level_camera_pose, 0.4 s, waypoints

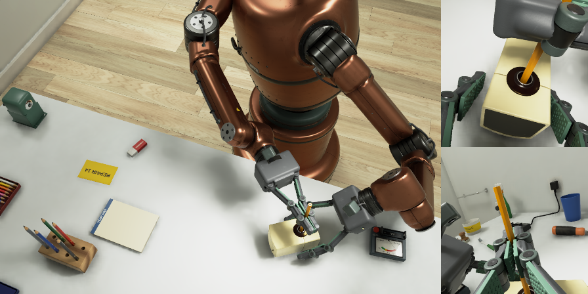R 179 850 343, 42 0 -91, -91 0 -42, 0. L 171 959 357, -78 59 -19, -24 0 97, 85. Camera 993, -2 84 55, 100 2 0
R545713336542500409409500458000 L543740339422559481476500597085

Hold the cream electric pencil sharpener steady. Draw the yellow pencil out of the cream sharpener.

R545714336542500409409500458022 L544733340418553480476500597085
